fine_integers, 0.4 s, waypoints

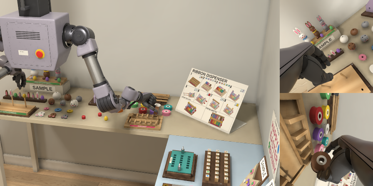R 370 -544 880, 0 -82 -57, 99 6 -8, 31, tips 16 15 124, 23 77 125, 5 45 63, -12 43 56, -28 40 51. L 312 323 975, 0 0 -100, -100 0 0, 20, tips 15 -30 125, 22 -65 126, 5 -64 125, -11 -40 67, -27 -37 59. Base. Camera -1583 -865 1849, 90 19 -40, 21 -98 0
37022,-54361,88015,15668,17364,-9084,3093,1628,1522,12445,2318,7680,12541,500,4550,6259,-1176,4269,5560,-2776,4020,5078,31247,32327,97472,-22214,22214,-3,2000,1519,-2950,12463,2202,-6457,12562,500,-6443,12524,-1128,-3992,6654,-2700,-3740,5936,0,0,0

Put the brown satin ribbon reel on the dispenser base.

36741,-54389,87387,15764,17226,-9303,1581,2028,5022,11445,2019,4188,11344,500,4552,6251,-1166,4273,5552,-2734,3945,5141,31254,32334,97476,-22218,22213,-9,2017,1527,-2937,12464,2206,-6404,12578,500,-6396,12544,-1126,-4066,6607,-2671,-3747,5928,-6,-10,4
